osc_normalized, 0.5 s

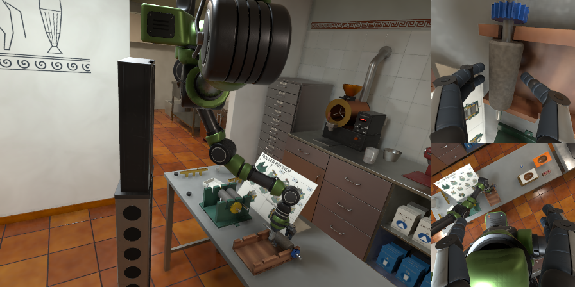R 181 -247 1694, 43 0 -90, -2 -100 -1, 126, tips 0 -75 146, 12 74 147, -12 74 147. L 521 -59 890, 32 12 -94, -88 -32 -34, 62, tips 0 40 145, 12 -39 147, -12 -39 147. Base. Camera -9 -936 1666, 19 92 -34, 98 -16 10

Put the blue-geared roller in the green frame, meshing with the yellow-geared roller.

[0.000, 0.000, 0.000, 0.000, 0.000, 0.000, -1.00, 0.000, 0.000, 0.000, 0.000, 0.000, 0.000, 0.000, 0.000, 0.000, 0.003, 0.002, -0.010, 0.000, 0.000, 0.000, 0.29, 0.000, -0.059, 0.000, 0.000, 0.055, 0.000, 0.000, 0.055, 0.005, 0.000, 0.000, 0.000]
